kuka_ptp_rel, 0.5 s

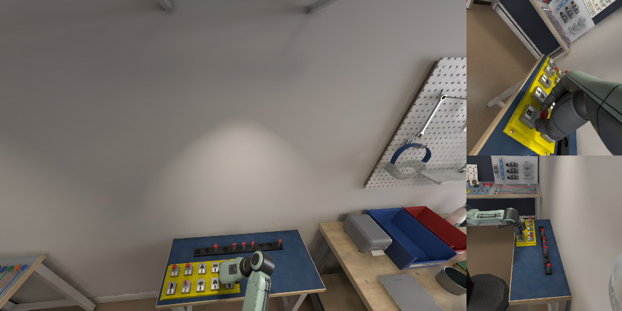R joints 24 -4 108 42 -102 -107, 443 -13 43, 26 2 -97, 3 100 3, 8, tips 20 37 148, 21 74 150, 9 54 76, -14 51 68. Torso joints 788. Base. Head -5 31. Camera 120 -7 921, 85 -7 -52, -8 -100 0

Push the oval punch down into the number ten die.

PTP_REL {A1 -0.11, A2 -0.05, A3 -0.52, A4 -0.09, A5 0.48, A6 -0.30}
GRIP(0.0)
SET_thumb({thumb_x -0.8, thumb_y -6.8, thumb_z 2.6})
SET_index({index_x -1.9, index_y 7.4, index_z 2.9})
